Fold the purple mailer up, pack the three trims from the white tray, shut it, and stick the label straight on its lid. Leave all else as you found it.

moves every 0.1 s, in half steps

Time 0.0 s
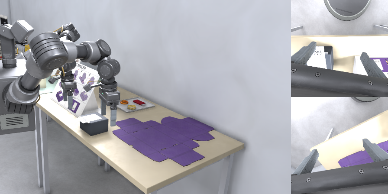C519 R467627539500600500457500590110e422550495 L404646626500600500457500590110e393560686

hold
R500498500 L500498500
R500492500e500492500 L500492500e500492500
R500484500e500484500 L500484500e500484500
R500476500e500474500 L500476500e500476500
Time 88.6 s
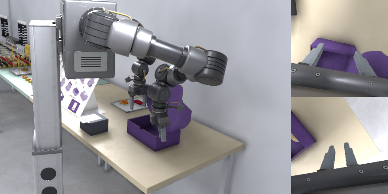C519 R526647543515598509523506403023e557556498 L496649642501600500580500560076e484550691

L421488630
L435498633
L452510639
L468520640
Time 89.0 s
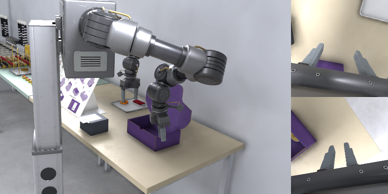C519 R526647543516598509523505403023e556556498 L484650669500600499580500560076e455545707

L477524645e404480525
L480526647e427480516
L481526645
L478528647
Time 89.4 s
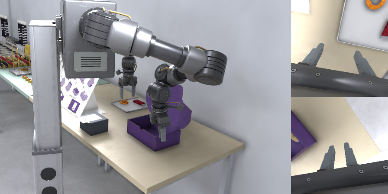C519 R526647543516598509523505403023e556556498 L479655698500600499580500560076e439541711

L479526643
L481526645
L482526642
L485522620
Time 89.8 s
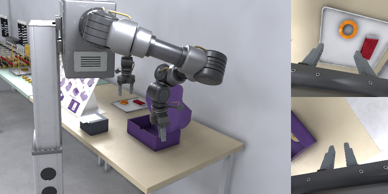C519 R526647543516598509523505403023e556556498 L475660726500600499580500560076e436544711

L488516588
L496508546
hold
hold
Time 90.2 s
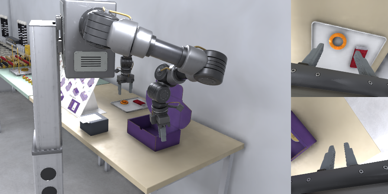C519 R526647543516598509523505403023e556556498 L474662735500600499580500560076e439546710

hold
hold
L499536494500500500506e520518494
L498568489
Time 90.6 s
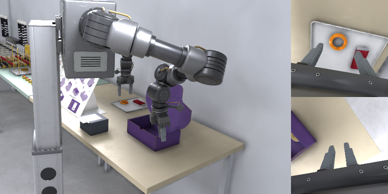C519 R526647543516598509523505403023e556556498 L474666734500600500580500560082e440547710

L498576491
L499560498
L500540500
L500526498
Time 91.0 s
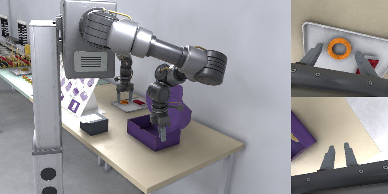C519 R526647543515598509523505403023e557556498 L474677733500600499580500560082e446557707

hold
hold
L500500500
L500500500500500500472
hold
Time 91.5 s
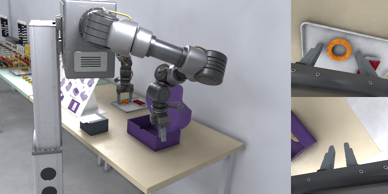C519 R526647543516598509523505403023e557556498 L474678733500600500580500560078e447558706

hold
hold
hold
hold
L498492500502500500497
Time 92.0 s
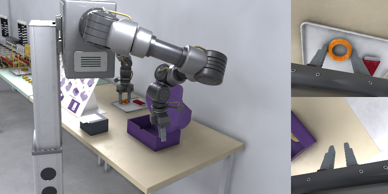C519 R526647543515598509523505403023e557556498 L474678733500600500580500560056e447558706

L498480500
L500454500
L500426500
L500428500
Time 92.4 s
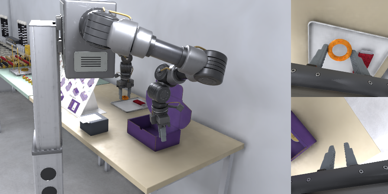C519 R526647543515598509523505403023e557556498 L474668734500600501580499560056e442551709

L500458498
L500488498
hold
hold
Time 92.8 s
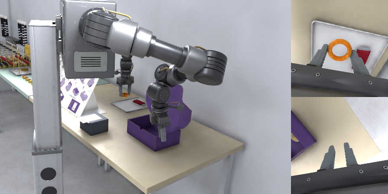C519 R526647543515598509523505403023e557556498 L474665733500600500580500560056e440548710

hold
L503492441e493482504
L508486385e482476506
L511484353
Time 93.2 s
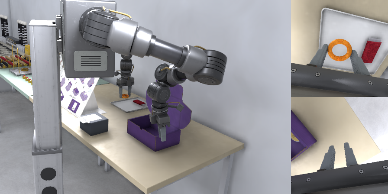C519 R526647543515598509523505403023e556556498 L475663719500600500580500560056e438545711

L511484353
L512484351
L513484353
L513486353498500501500e549510493
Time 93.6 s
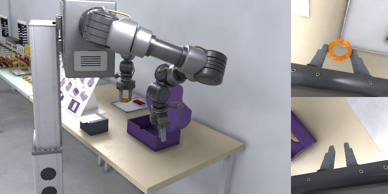C519 R526647543516598509523505403023e556556498 L477660690500600501580499560056e439545711

L513486353
L522484353
L531484355
L550484364e629528450
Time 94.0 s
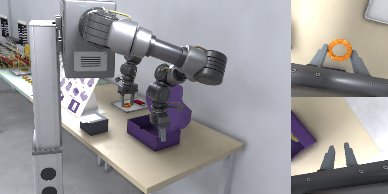C519 R526647543516598509523505403023e556556498 L482657661500600500580500560056e455550706

L567484370e642524434
L580484375e644518420
L582484375e636514408
L582484377e626510398
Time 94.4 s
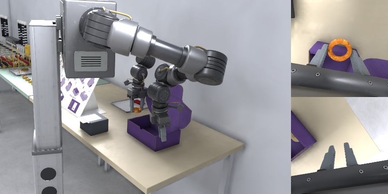C519 R526647543515598509523505403023e556556498 L498654636500600500580500560056e483554691

L580484377e615504393
L579484379e602500388
L579484381e588498387
L564488402e565498406
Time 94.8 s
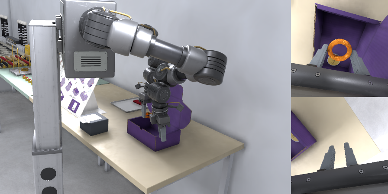C519 R526647543516598509523505403023e556556498 L514651612500600500580500560056e504554669

L548492427e543498430
L525494463
hold
L500500500
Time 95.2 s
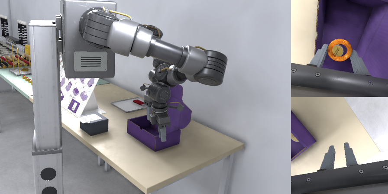C519 R526647543515598509523505403023e556556498 L518650605500600500580500560056e510554659

hold
hold
hold
L498514500
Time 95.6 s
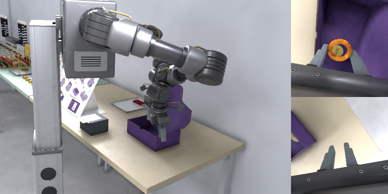C519 R526647543515598509523505403023e556556498 L519650605500600500580500560056e510554659

L498532500
L498554500
L500568500
L500582500
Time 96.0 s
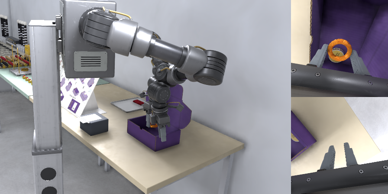C519 R526647543516598509523505403023e556556498 L518662605499600500580500560056e508561658

L500586500
L500576500e487544485
L500558502
L500538500
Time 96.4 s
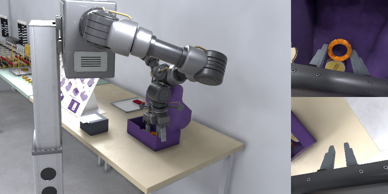C519 R526647543516598509523505403023e556556498 L518676605499600500580500560056e506570654

L498522500500500498511
hold
L498502500
hold
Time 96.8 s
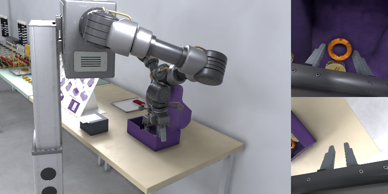C519 R526647543516598509523505403023e556556498 L518678605500600500580500560067e505572654

hold
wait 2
L500462500
L500420500
L502390500e523426526
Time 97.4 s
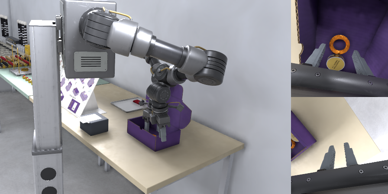C519 R526647543515598509523505403023e556556498 L518668605501600500580500560067e506568656

L494390507
L469426544
L439472585501498502500
L421500611
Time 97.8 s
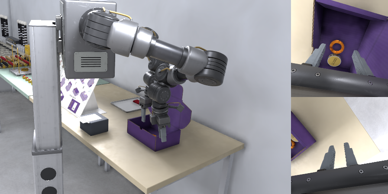C519 R526648543515598509523506403023e556556498 L511656616500600501580500560067e504558666

L415506618501498502500e420492607
L416508614501498502500e415486602
L417506612501498502503
L419506611501498502500
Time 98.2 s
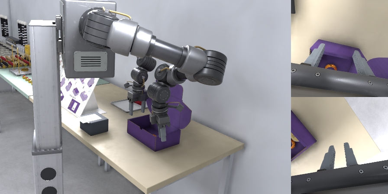C519 R526647543515598509523505403023e556556498 L494657639499600501579500561070e487556687

L419506613501498502500
L420506615502498500500
L427506619502498500500e371470569
L457506624502496500500e389464553
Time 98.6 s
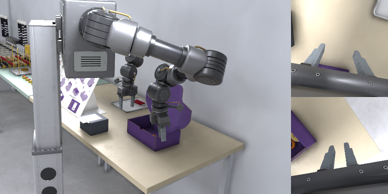C519 R526647543516598509523505403023e556556498 L479658662498600502578500563070e462552703

L491506627e416466534
L523506631501498502500
L542506631501498502500
L552504631
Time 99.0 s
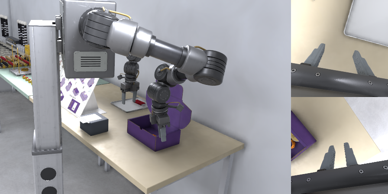C519 R526647543516598509523505403023e556556498 L484660688497600503577501564070e449547709

L550504629502498500500
L550504629504498501500
L550506629504498501500e540502489
L550506629504498501500e555506482
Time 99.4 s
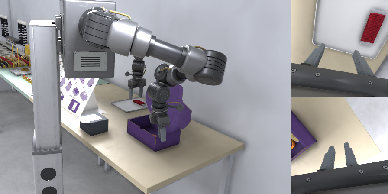C519 R526647543516598509523505403023e556556498 L494661714496600504576501565070e453546708

L551504625502498500500e563518476
L544504604502498500500
L528504576
L515500540
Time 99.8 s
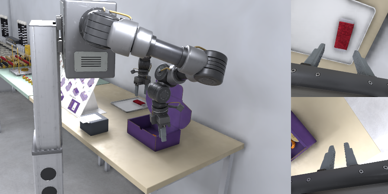C519 R526647543515598509523505403023e556556498 L502662733496600504575501566070e465551703

L505500513
L500500502502498500500
L498500500
hold
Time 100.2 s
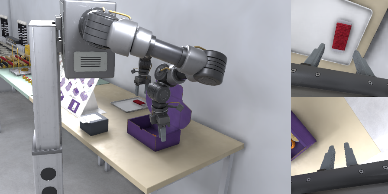C519 R526647543516598509523505403023e556556498 L502662733495600505575500566070e466552702

L502520500500500500494
L501552504
L501572502
L501570502
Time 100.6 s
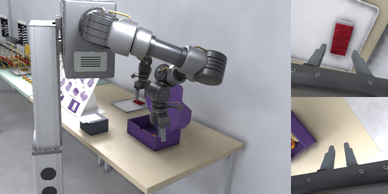C519 R526647543516598509523505403023e556556498 L502672734495600504575501566064e470560697

L502552500
L500532500
L498516500
L500506500
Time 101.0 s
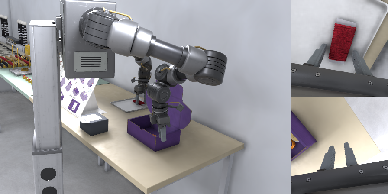C519 R526647543516598509523505403023e556556498 L502678734495600505575500566064e473569691

L500502500
hold
L500500500500500500477
hold
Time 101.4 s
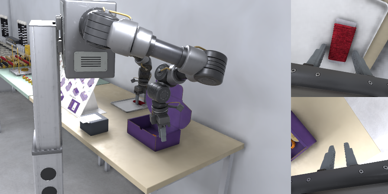C519 R526647543515598509523505403023e556556498 L502678734495600505575500566060e474569691

hold
hold
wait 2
L500492500500500500495
L500480500
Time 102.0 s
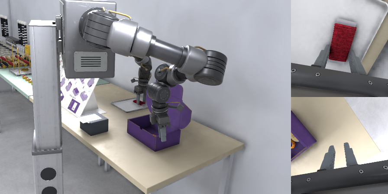C519 R526647543515598509523505403023e556556498 L502678734495600505575500566045e473569691

L500456500
L500426500
L498426500
L498456500
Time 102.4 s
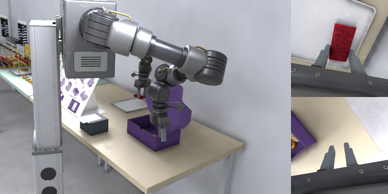C519 R526647543515598509523505403023e556556498 L502666734496600505575500566045e468556699

hold
hold
hold
hold
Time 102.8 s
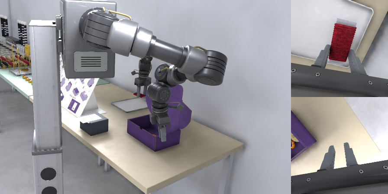C519 R526647543515598509523505403023e556556498 L502665734495600505575500566045e468555700

L499498498
L494496472500510500507
L486492425500528500500e448472529
L481484387500544500500e435468534
